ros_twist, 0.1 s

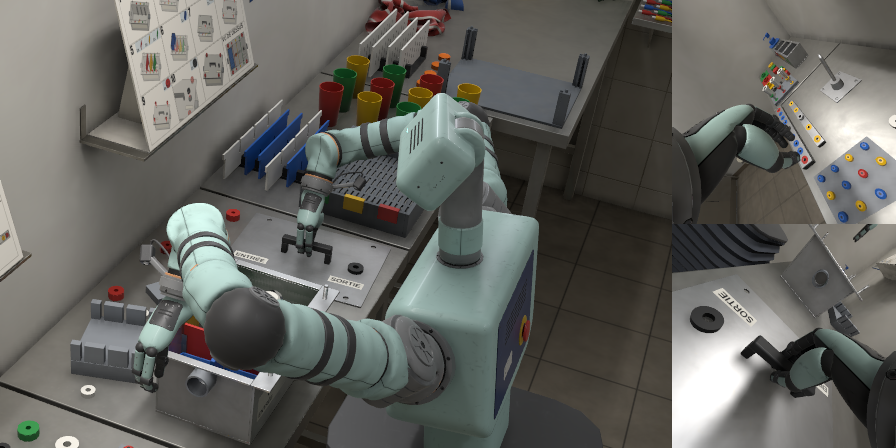R 422 -401 24, 0 0 -100, 0 100 0, 0, tips 12 32 104, 20 46 105, 6 43 103. L 371 328 252, 0 1 -100, 3 -100 -1, 15, tips 12 -26 104, 20 -53 105, 5 -53 105. Base. Camera -190 1382 1256, 25 -81 -53, -93 -36 11

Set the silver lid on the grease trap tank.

right_twist: {linear: {x: 0.004, y: -0.004, z: 0.006}, angular: {x: 0.00, y: 0.00, z: 0.00}}
right_gripper: {position: 0.000}
right_thumb: {thumb_x: 0.000, thumb_y: 0.000, thumb_z: 0.000}
right_index: {index_x: 0.000, index_y: 0.000, index_z: 0.000}
right_middle: {middle_x: 0.000, middle_y: 0.000, middle_z: 0.000}
left_twist: {linear: {x: 0.000, y: 0.000, z: 0.000}, angular: {x: 0.00, y: 0.00, z: 0.00}}
left_gripper: {position: 0.015}
left_thumb: {thumb_x: 0.000, thumb_y: 0.000, thumb_z: 0.000}
left_index: {index_x: 0.000, index_y: 0.000, index_z: 0.000}
left_middle: {middle_x: 0.000, middle_y: 0.000, middle_z: 0.000}
cmd_vel: {linear: {x: 0.000, y: 0.000}, angular: {z: 0.00}}
